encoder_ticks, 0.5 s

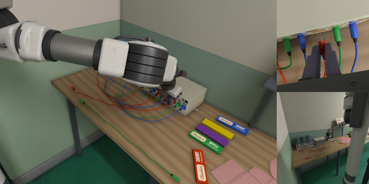R joints 62 89 -117 93 73 -46 41, 808 -163 61, 36 0 -93, -1 -100 0, 10. Torso joints 680. Base. Camera 152 -550 631, 61 55 -58, 70 -71 6
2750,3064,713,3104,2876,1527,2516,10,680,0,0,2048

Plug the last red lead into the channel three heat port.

2743,3053,711,3086,2874,1532,2503,0,680,0,0,2048
